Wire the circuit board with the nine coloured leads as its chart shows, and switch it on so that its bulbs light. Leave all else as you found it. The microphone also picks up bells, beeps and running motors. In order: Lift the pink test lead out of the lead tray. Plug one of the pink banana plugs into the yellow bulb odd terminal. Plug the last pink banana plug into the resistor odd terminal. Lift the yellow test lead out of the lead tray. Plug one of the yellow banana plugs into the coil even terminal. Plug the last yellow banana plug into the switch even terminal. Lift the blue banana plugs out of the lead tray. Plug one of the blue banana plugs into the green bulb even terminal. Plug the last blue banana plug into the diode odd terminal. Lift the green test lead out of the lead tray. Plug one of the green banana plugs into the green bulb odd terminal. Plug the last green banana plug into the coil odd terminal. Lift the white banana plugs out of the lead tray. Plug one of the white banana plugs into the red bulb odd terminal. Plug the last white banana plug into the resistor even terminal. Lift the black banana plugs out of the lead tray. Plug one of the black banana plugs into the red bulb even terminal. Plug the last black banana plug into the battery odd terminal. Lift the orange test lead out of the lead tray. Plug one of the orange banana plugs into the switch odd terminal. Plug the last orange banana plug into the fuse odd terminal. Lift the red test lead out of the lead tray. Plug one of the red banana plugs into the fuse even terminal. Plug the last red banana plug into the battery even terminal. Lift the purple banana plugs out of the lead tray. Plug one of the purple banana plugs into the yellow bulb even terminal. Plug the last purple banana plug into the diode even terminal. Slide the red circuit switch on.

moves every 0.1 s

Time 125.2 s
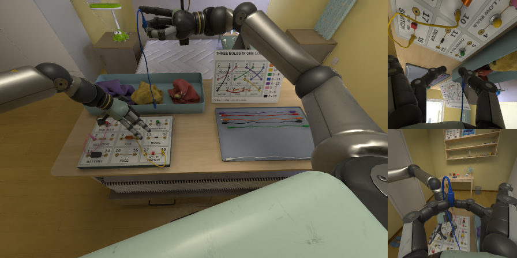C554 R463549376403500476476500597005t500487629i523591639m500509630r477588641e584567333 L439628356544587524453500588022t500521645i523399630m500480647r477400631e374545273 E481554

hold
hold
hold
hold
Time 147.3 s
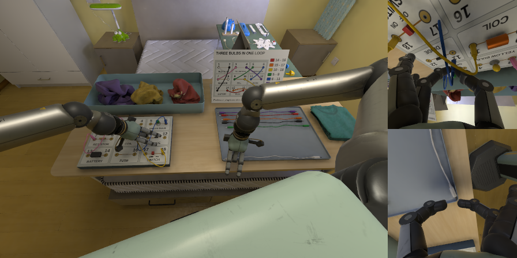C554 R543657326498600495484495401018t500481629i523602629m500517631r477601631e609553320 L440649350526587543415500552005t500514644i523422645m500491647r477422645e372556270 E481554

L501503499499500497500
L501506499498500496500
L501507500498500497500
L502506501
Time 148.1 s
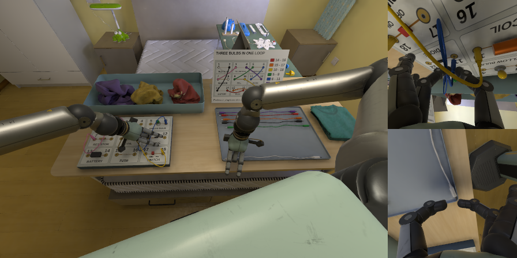C554 R542657326498600495484495401018t500481629i523602629m500517631r477601631e609553320 L441653352529587541415505552005t500514644i523422645m500491647r477422645e373560271 E481554

L499505497t500489496m500519491
Lt500486494m500522488
Lt500484493m500525486
Lt500482491m500528483
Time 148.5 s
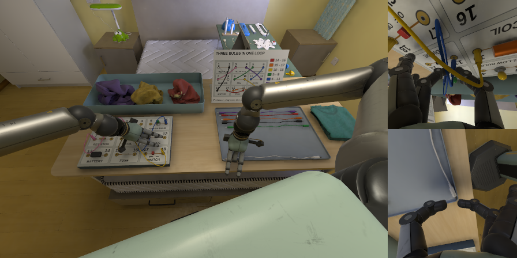C554 R542657326498600496484495401018t500481629i523602629m500517631r477601631e609553320 L441654352529586541415505552004t500513644i523422645m500491646r477422645e373560271 E481554

Lt500479489m500533480
L499505498t500478488m500534478
L499507498t500478489
L499509498
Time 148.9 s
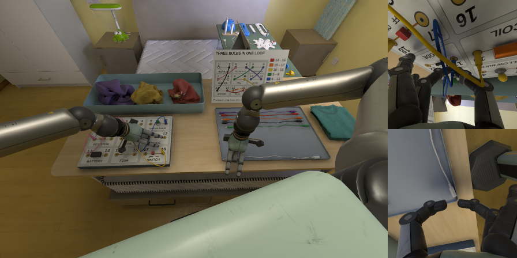C554 R542657326498600495484495401018t500481629i523602629m500517631r477601631e609553320 L441655352530586541415505552004t500513644i523422645m500491646r477422645e373561271 E481554

L499510497
L499512497
L498514497
hold
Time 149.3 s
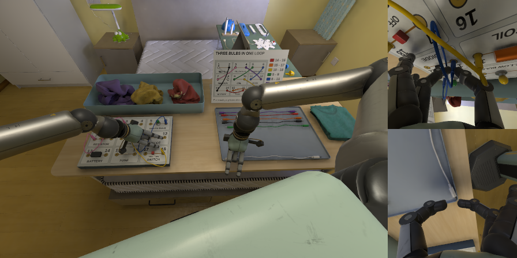C554 R542657327498600496484495401018t500481629i523602629m500517631r477601631e608553321 L441656352530586541415504552004t500512644i523422645m500491646r477422645e373562272 E481554

hold
R500500506500499500500
R501500514500498500500
R503499527501496499500
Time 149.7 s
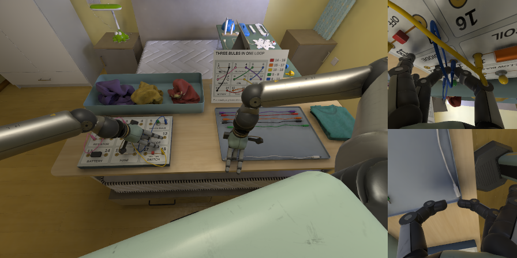C554 R543657331499600496486495401018t500481629i523602629m500517631r477601631e608553321 L441656352530586542415504552004t500512644i523422645m500491646r477422645e373562272 E481554

R504499538502494499500
R504499544501492500500
R504500544501492500500
R504500544502493500500
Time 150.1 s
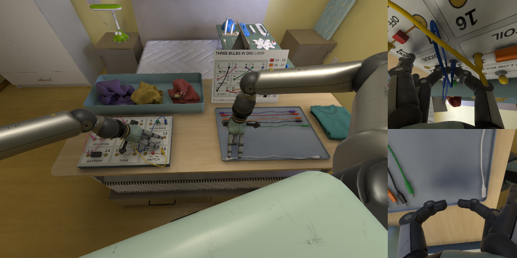C554 R545658350499600497498497400018t500481629i523602629m500517631r477601631e605552323 L441656352530586541415504552004t500512644i523422645m500491646r477422645e373562272 E481554

R505499544502493499500e485494511
R505499544502492499500
R504499543502493499500
R503500531501495500500
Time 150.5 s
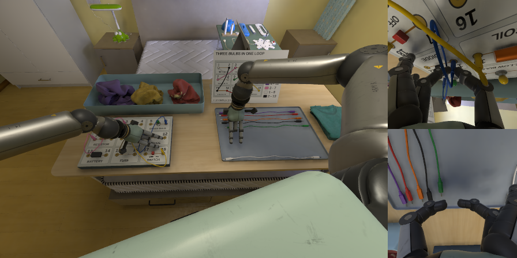C554 R548658368500600499508499400018t500481629i523602629m500517631r477601631e598551328 L441657352530586541415504552004t500512644i523422645m500491646r477422645e373562271 E481554

R501499519501497500500
R501500508
R500499502
hold
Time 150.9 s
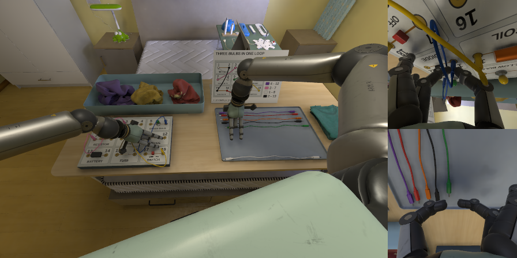C554 R548658372500600500510500401018t500481629i523602629m500517631r477601631e596551329 L441657352530586541415504552004t500512644i523422645m500491646r477422645e373562271 E481554

R499499500
R499501500 Lt500479489m500533479
R499504500 L499508497t500487494i500494497m500523487r500494497
R500509501499499500500 L499506497t500501499i500483490m500503497r500483490
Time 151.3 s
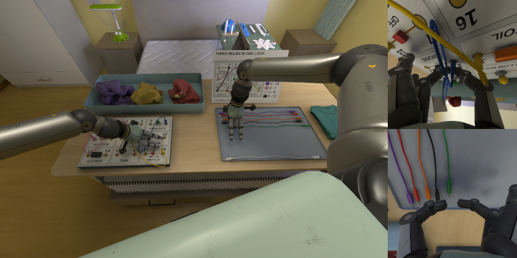C554 R548659372500600500510500401018t500481629i523602629m500517631r477601631e596552329 L441657352530586541415504552004t500513643i523419644m500490646r477419644e373562271 E481554

R500516502498499500500 L500501498t500512501i500482489m500487500r500482489
R500521502497500500500 L500493499t500514502m500485501
R499520501 L500482498t500514502i500489491m500484502r500488491
R500515499499500500500 L499471497t500511501m500493501e496483498
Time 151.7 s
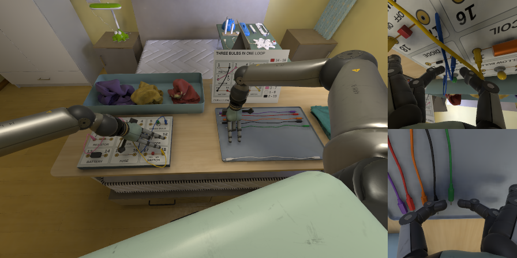C554 R548668372500600496511496401018t500481629i523602629m500517631r477601631e593555330 L441652351529587541415505552032t500525645i523401632m500476647r477400632e373560270 E481554

R500508498 L497462494t500503500m500498500e494478495
R500504498 L496458493t500499500m500501500e492477492
L497465494
L498478496
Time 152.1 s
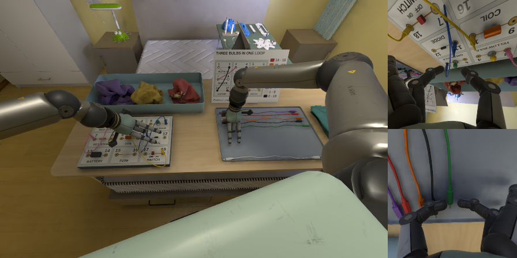C554 R548669372500600496511496401018t500481629i523602629m500517631r477601631e592557331 L440636349529587541415504552033t500526645i523398629m500476647r477398630e370551267 E481554

R500499497 L499489498
R500500494
R500500492
R500501492
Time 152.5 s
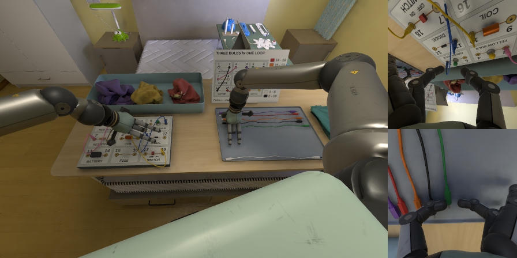C554 R548670370500600496511496401018t500481629i523602629m500517631r477601631e593557330 L439635349529587540415505552032t500526645i523398629m500476647r477398630e369549266 E481554

R500502492
R500504493
R500504495 L500500499
hold
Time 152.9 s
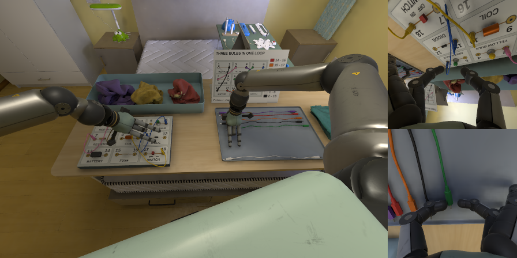C554 R548671368500600496511496401017t500482628i523602629m500517631r477601631e594557330 L439635349529587541415505552032t500526645i523398629m500476647r477398630e369549267 E481554

hold
Rt500499501
hold
hold
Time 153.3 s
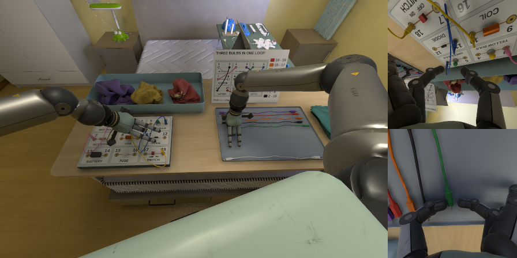C554 R548671368500600496511496401018t500481629i523602629m500517631r477601631e594558329 L440635349529587540415505552032t500526645i523398629m500476647r477398630e369549267 E481554

hold
hold
hold
hold
